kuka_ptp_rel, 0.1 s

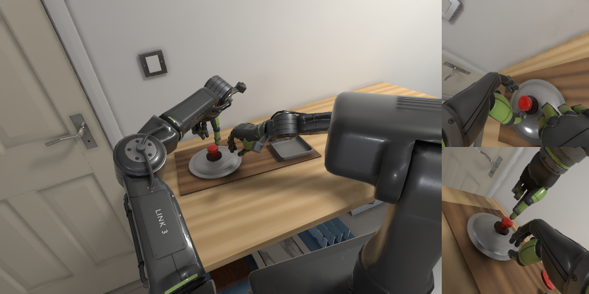R joints 106 29 -98 98 56 -41 56, 583 21 65, 35 23 -91, 74 53 42, 12, tips 15 33 124, 24 60 126, 6 60 126, -10 40 66, -21 39 60. L joints 120 13 -108 65 -95 84 -105, 624 99 114, 0 0 -100, -89 -45 0, 53, tips 15 -13 124, 24 -81 125, 7 -81 125, -10 -40 66, -21 -39 60. Torso joints 223. Base. Camera -75 172 531, 83 -12 -55, -23 -96 -14

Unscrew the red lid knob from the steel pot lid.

R: PTP_REL {A1 -0.36, A2 -0.08, A3 -0.01, A4 -0.01, A5 -0.51, A6 0.05, A7 0.25}
R: GRIP(11.7)
L: PTP_REL {A1 -0.16, A2 0.06, A3 -0.07, A4 0.21, A5 -0.12, A6 -0.15, A7 0.21}
L: GRIP(52.9)
